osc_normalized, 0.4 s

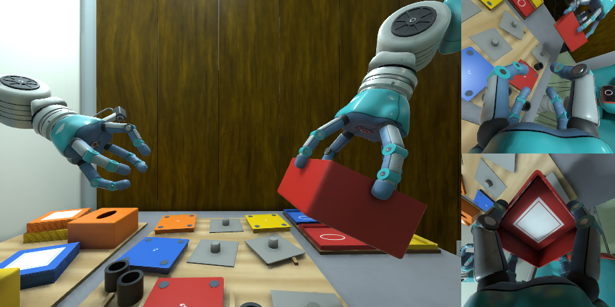R 418 -158 210, -1 43 -90, -100 -1 0, 115, tips 0 -64 124, 62 0 125, 0 64 124, -62 0 125. L 468 167 222, 1 -86 -52, 4 -52 85, 49, tips 0 34 123, 29 0 123, 0 -29 123, -29 0 123. Base. Head 0 0. Camera 168 0 246, 100 0 0, 0 -100 0

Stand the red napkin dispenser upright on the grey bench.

[-0.076, -0.426, -0.384, -0.453, -0.005, 0.004, -0.59, 0.000, 0.000, 0.000, 0.000, 0.000, 0.000, 0.000, 0.000, 0.000, 0.000, 0.000, 0.000, 0.033, 0.065, -0.209, 0.454, 0.016, 0.012, 0.23, 0.000, -0.022, 0.003, 0.022, 0.000, 0.007, 0.000, -0.023, 0.007, -0.023, 0.000, 0.007, 0.000, 0.000, 0.000, 0.000, 0.000]
